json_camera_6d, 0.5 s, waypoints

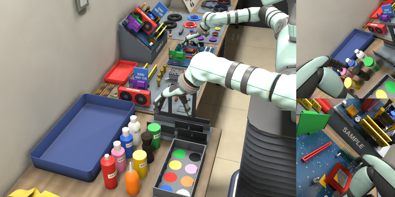R 239 -275 1781, 3 85 53, -94 -16 31, 38, tips 13 6 98, 12 74 98, 6 38 52. L 79 40 979, 9 82 57, 94 12 -33, 81, tips 13 10 103, 18 -89 104, 3 -90 105. Base. Camera 841, -4 -81 -58
{"right": {"position": [0.239, -0.275, 1.781], "rotation": [-0.346, 0.507, -0.790, -0.938, -0.162, 0.307], "gripper": 0.038, "thumb": [0.013, 0.006, 0.098], "index": [0.012, 0.074, 0.098], "middle": [0.006, 0.038, 0.052]}, "left": {"position": [0.079, 0.040, 0.979], "rotation": [0.334, -0.562, 0.757, 0.938, 0.118, -0.326], "gripper": 0.081, "thumb": [0.013, 0.010, 0.103], "index": [0.018, -0.089, 0.104], "middle": [0.003, -0.090, 0.105]}, "base": [0.000, 0.000, 0.000]}

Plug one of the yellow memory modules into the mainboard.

{"right": {"position": [0.239, -0.292, 1.769], "rotation": [-0.346, 0.506, -0.790, -0.938, -0.162, 0.307], "gripper": 0.040, "thumb": [0.013, 0.004, 0.098], "index": [0.012, 0.076, 0.099], "middle": [0.006, 0.037, 0.061]}, "left": {"position": [0.079, 0.040, 0.979], "rotation": [0.334, -0.562, 0.757, 0.938, 0.118, -0.326], "gripper": 0.081, "thumb": [0.013, 0.010, 0.103], "index": [0.018, -0.089, 0.104], "middle": [0.003, -0.090, 0.105]}, "base": [0.000, 0.000, 0.000]}
